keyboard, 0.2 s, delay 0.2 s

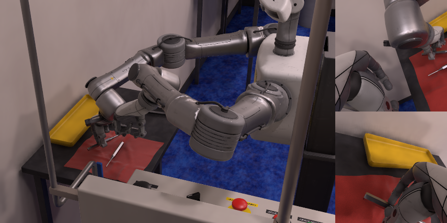R -235 1018 1379, 4 100 -6, -49 7 87, 0, tips 18 40 123, 19 62 124, 7 48 68, -11 46 61. L -111 853 1196, 0 100 0, 98 0 -19, 10, tips 17 -32 122, 18 -70 124, 7 -47 80, -11 -43 71. Base. Camera 1067, 0 54 84, 100 -1 0

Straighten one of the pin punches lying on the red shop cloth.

R> d8 f2 s2 k5 q12 l2
